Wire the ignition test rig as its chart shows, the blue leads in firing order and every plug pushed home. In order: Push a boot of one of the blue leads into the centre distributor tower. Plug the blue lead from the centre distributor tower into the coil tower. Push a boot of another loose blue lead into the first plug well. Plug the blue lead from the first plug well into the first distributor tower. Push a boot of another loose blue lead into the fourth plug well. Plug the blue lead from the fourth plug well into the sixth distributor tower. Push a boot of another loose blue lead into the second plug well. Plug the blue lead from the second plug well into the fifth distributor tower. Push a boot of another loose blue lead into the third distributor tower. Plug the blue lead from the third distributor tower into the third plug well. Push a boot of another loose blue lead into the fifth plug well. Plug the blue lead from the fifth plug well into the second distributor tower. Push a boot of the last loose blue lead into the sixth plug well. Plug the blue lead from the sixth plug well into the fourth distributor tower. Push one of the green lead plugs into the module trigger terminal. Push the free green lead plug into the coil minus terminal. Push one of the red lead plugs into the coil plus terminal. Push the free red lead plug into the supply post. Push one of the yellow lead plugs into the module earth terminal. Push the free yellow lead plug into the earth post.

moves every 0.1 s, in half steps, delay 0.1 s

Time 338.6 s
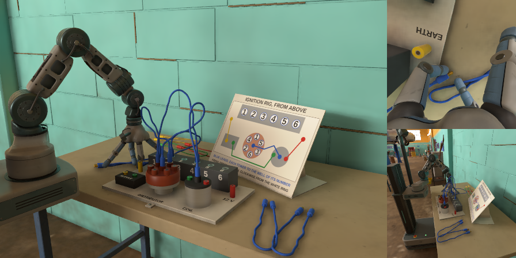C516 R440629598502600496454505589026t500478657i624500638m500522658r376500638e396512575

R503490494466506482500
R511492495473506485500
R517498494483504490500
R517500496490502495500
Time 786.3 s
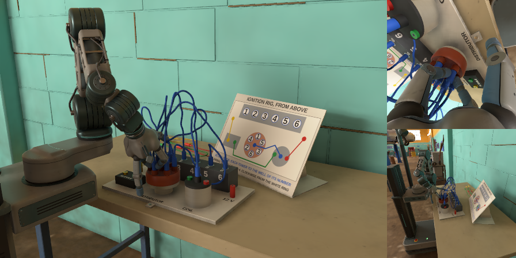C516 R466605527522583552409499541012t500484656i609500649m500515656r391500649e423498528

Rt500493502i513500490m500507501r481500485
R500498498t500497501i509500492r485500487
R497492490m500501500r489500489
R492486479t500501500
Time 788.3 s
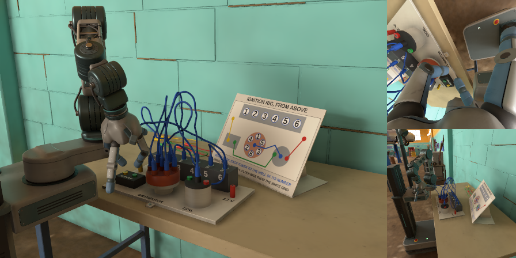C516 R453590497509594534403500526023t500479658i624500638m500521657r377500639e424497533

Rr493500493
Rr493500493
R498500500r493500493
R496514500500498498500r493500493
R496530502492498501500
R492542499484498502500
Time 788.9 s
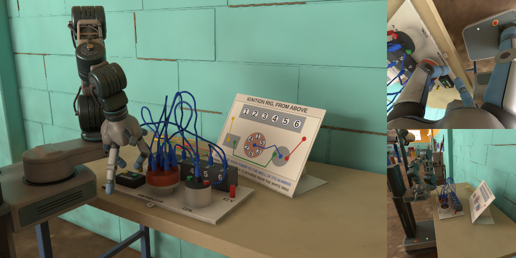C516 R453593497508595530403500526023t500479658i624500638m500521657r371500633e423497534

R490548495477498506500r499500499
R489544493475498505500r503500503
R489536493477500506500r505500506
R495522493r507500508
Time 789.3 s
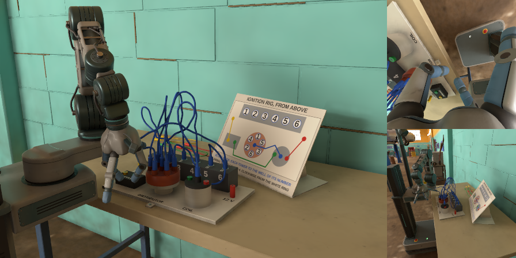C516 R450602495504598517403500525023t500479658i624500638m500521657r369500630e420497536

Rr508500508
R502502500496500502500r509500509
R500502502r509500508
Rr508500507
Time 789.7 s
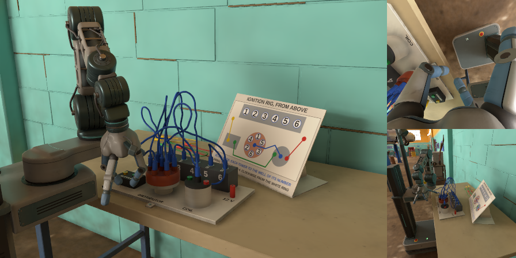C516 R450603495504599515403500524023t500479658i624500638m500521657r373500635e420497536

Rr508500507
hold
hold
R513500493490502501500t500506500m500495500r501500501
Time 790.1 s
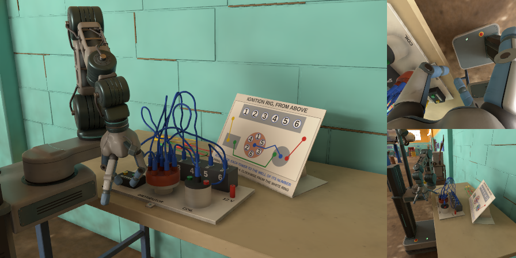C516 R450603495504599515403500524023t500479658i624500638m500521657r377500638e420497536

R524500484483502504500r499500500
R531498477481500504500t500506500m500495500
R533498471481500504500t500506500m500495500
R536500466483500504500t500506500m500495500
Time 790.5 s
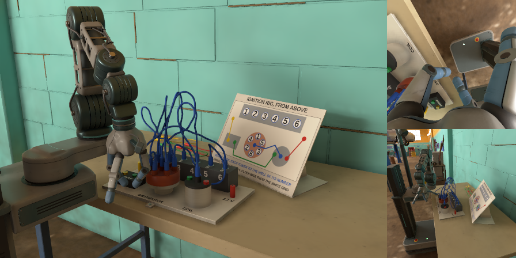C516 R455603490501600505403500524010t500486658i624500638m500515657r373500635e421497536

R536500464485498505500t500506500m500495500
R532500465488498503500t500506500m500495500
R527500471488500501500t500506500m500495500
R516500486492500501500t500506499m500495500
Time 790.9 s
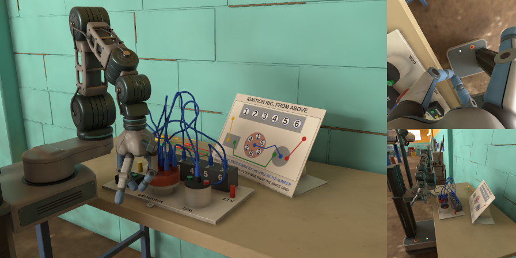C516 R462602483499600497402500522000t500493658i624500638m500510658r375500637e425497532

Rt500505499m500494500
R500500500m500493499
Rt500500498m500496498
Rt500500498
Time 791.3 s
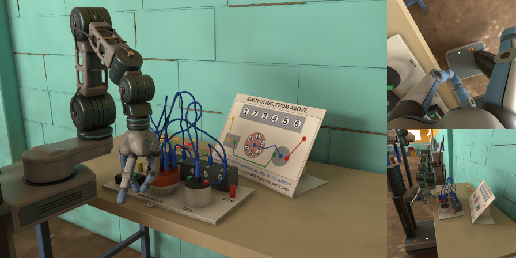C516 R462602482499600495402500522000t500494659i624500638m500509660r376500638e425497531

Rm500496498
Rt500504498i500500501m500494497
Rt500505498i498500502m500493497r502500502
Rt500504498i497500503m500494497r503500503
Rt500503498i495500504m500495497
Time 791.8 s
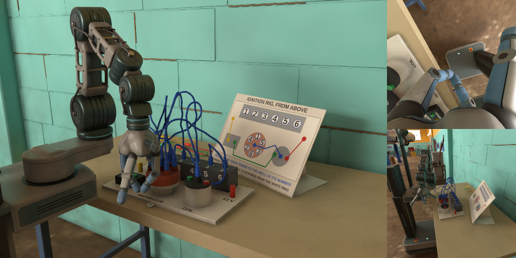C516 R462602482499600495402500522000t500493658i623500639m500508659r377500639e425497531

hold
Ri498500502
Rt500504498i498500502m500494497r501500501
Ri496500503r502500502
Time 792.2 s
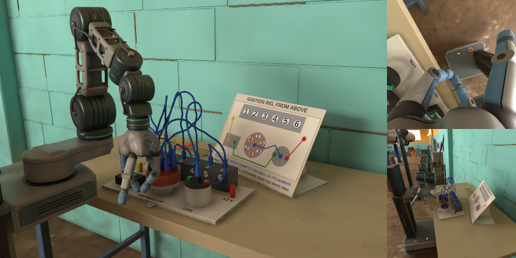C516 R462602482499600495402500522000t500493658i620500642m500508658r379500641e425497531

Rr503500502
Ri496500503r503500502
Rt500503498i497500503r502500502
Ri497500502m500495497r506500504
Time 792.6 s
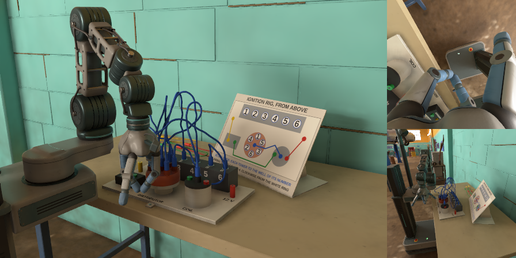C516 R462602482499600495402500522000t500493658i615500646m500508658r382500643e425497531

Rr506500504
Ri500500499r504500503
R496490500500492500500i499500501r503500502
R488474499502480500500t500503498
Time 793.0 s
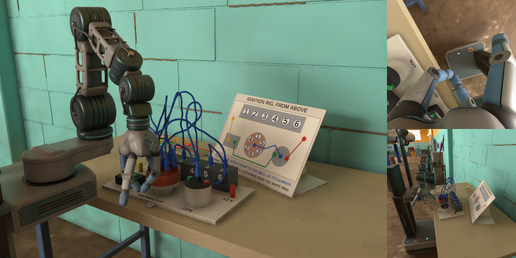C516 R462602482499600495402500520000t500492658i613500647m500508658r387500647e425497532

R478452502506462501500
R465434504506444501500
R451432523506428501500m500496497
R437440548506416501500t500502498i501500499
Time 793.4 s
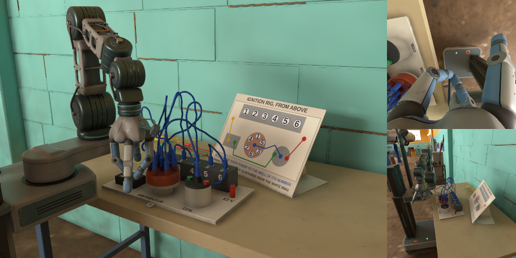C516 R455589484500600498402500481000t500492657i612500648m500508658r389500648e418497540

R428454569504412500500
R427464581502410502500e417510586
R434474596500408502500i499500501e401514580
R441482606500408502500e386518570
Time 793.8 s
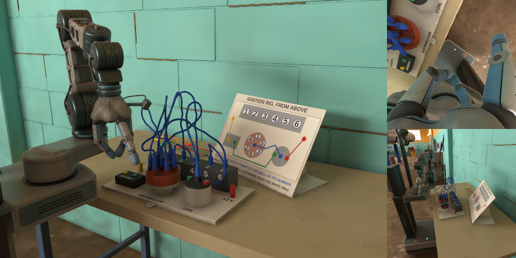C516 R440581501501600499434500425000t500492657i613500647m500507657r389500648e401499559

R452492616502408502500e372520551
R461498623502408502500i501500499m500497498e361522522
R467500627502408502500t500502499i503500498
R469500627502410502500e365508446
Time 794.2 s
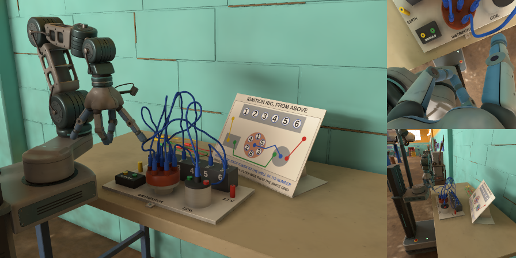C516 R432580526501600499495499400000t500492657i613500647m500508657r389500648e371504565

R469502627502414502500i500500499e389492404
R465504627502416502500i502500499e427480390
R465506627502420500500i501500499e468480402
R464508629502424500500i498500502
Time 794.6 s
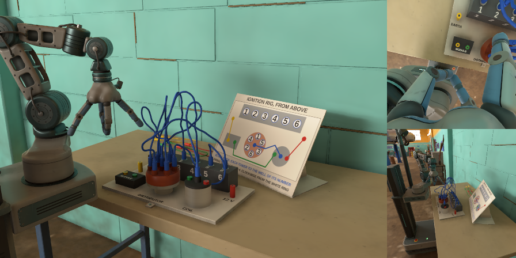C516 R425581552500600499554499416000t500492657i615500646m500508657r389500648e355501543

R464510629502426500500i499500501
R465510627502428500500
R472512628502430500500i502500498
R480514631504430500500i503500498
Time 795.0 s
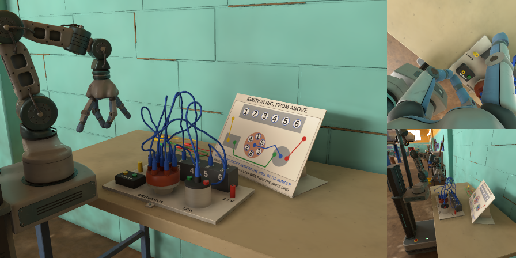C516 R418583579500600498589499454000t500492657i614500646m500508657r389500648e363498538

R498518631504432500500t500500499i504500497m500498499r498500499
R517522628502434502500t500497500i506500495m500503500r493500495
R537524625502438502500t500491501i506500495m500510501r489500492
R554526620504442500500t500493501i505500495m500509501r489500491
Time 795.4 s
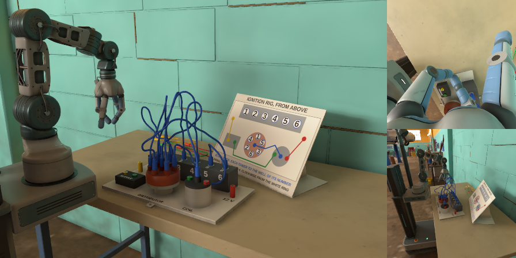C516 R421587606500600498600500501003t500489657i620500642m500510657r383500644e380498553

R563528613504444500500t500491501i504500496m500510501
R569528610504446500500t500495500i503500497
R571530608504450500500t500495500m500506500
R571530606502452500500t500497500
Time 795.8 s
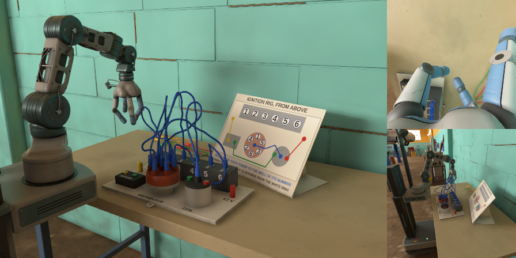C516 R435592629500600499592501539021t500480657i624500639m500520658r376500638e397504573

R568534600502456500500t500497500m500503500
R567542589504460500500
R566548577504468498500t500499500e562564565
R563550567504474498500e556568558
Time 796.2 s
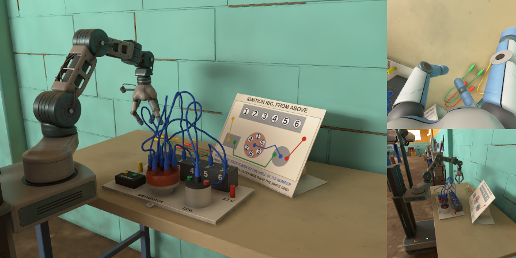C516 R449600648500600499577501564027t500477657i624500638m500523658r376500638e413516589

R558552560502480500500t500501500m500499500
R557554552502484500500
R548546541502488498500
R533534532502490498500
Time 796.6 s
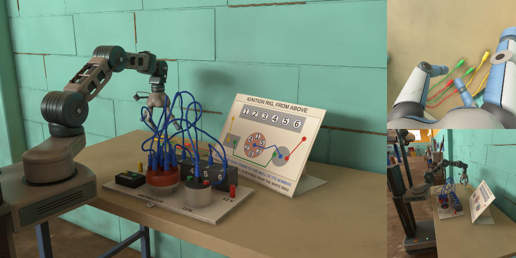C516 R461611658500600499568501573025t500478657i624500638m500522658r376500638e424531599

R518518518
R509508507
R502502502
R498500502502500500500
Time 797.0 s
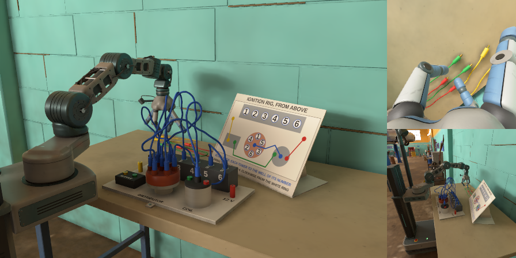C516 R463613661500600499566501575025t500478657i624500638m500522658r376500638e427535601

hold
hold
R498512504
R491526507
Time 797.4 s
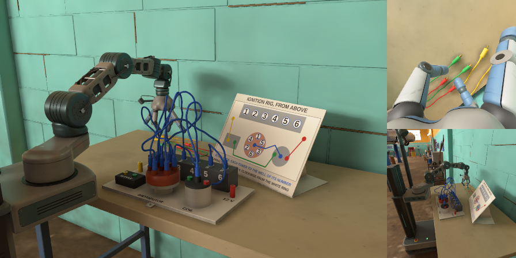C516 R463613661500600500566500575025t500478657i624500638m500522658r376500638e427534600

R484544514
R480556518
R484556514
R491546509502502498500
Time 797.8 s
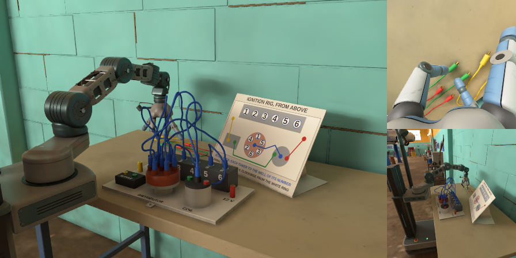C516 R459625665500600499566501575025t500478657i624500638m500522658r376500638e426540604

R496532502
R498522500
R500512500
hold
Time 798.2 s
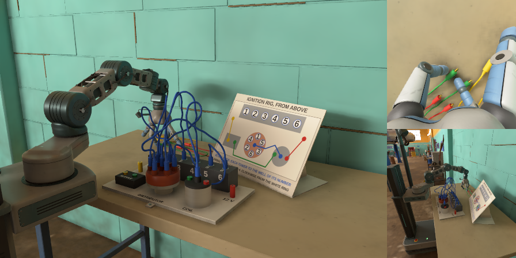C516 R459630665501600501567499574024t500478657i624500638m500521657r376500638e426542604

R500504500
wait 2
Rt500504500m500495500
hold
Rt500504500m500495500
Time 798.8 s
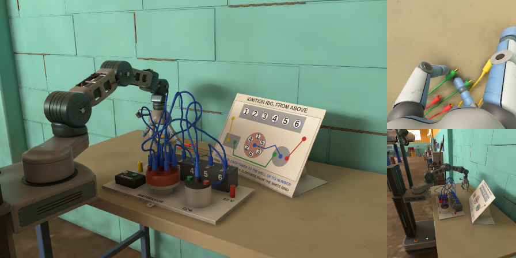C516 R459630665501600501567499574019t500481657i624500638m500519657r376500638e426542604

Rt500504500m500495500
Rt500504500m500495500
Rt500504500m500495500
Rt500504500m500495500
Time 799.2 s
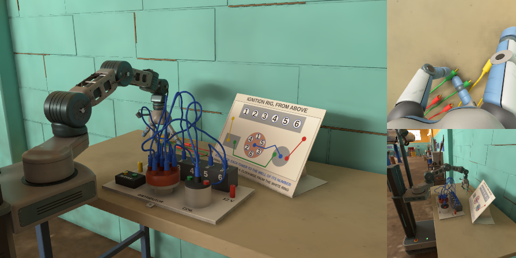C516 R459630665501600501567499574010t500485657i624500638m500514658r376500638e426542604

Rt500501499m500497498
Rt500504497i497500503m500493495r503500503
Ri494500506r507500506
Rt500505498i493500506m500492496r507500506
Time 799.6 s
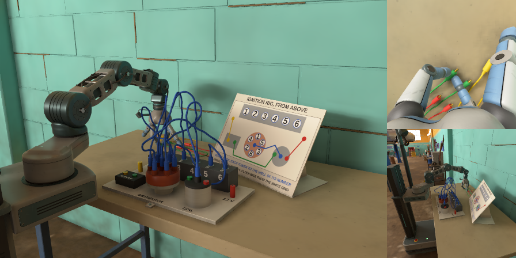C516 R459630665501600501567499574008t500486656i622500640m500513656r378500640e426542604

Ri492500506m500493497r507500506
Ri494500505r507500505
R500502500i493500505r507500505
Ri493500505
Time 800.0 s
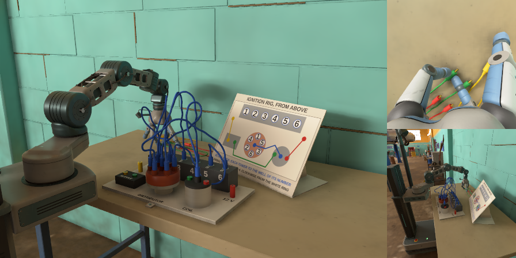C516 R459630665501600501567499574008t500486657i614500647m500513657r387500647e426542604

R500498500i496500503r506500504
R500492500i496500502r506500504
R500480500
R500468498i499500500r504500502
